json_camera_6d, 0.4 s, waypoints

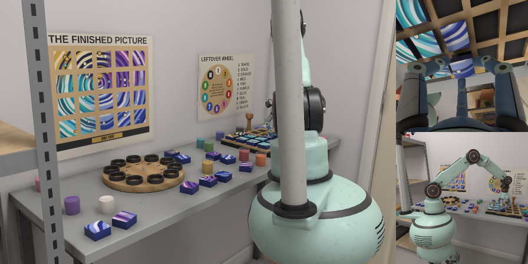R 354 8 1525, -3 97 25, 100 2 2, 49, tips 0 -34 146, 28 15 146, -28 15 146. Base. Camera 1297, 2 -97 -25
{"arm": {"position": [0.354, 0.008, 1.525], "rotation": [-0.009, -0.246, 0.969, 1.000, 0.023, 0.015], "gripper": 0.049, "thumb": [0.000, -0.034, 0.146], "index": [0.028, 0.015, 0.146], "middle": [-0.028, 0.015, 0.146]}, "base": [0.000, 0.000, 0.000]}

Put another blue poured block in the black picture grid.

{"arm": {"position": [0.354, 0.015, 1.529], "rotation": [-0.010, -0.247, 0.969, 1.000, 0.022, 0.016], "gripper": 0.033, "thumb": [0.000, -0.021, 0.142], "index": [0.015, 0.006, 0.141], "middle": [-0.014, 0.006, 0.141]}, "base": [0.000, 0.000, 0.000]}
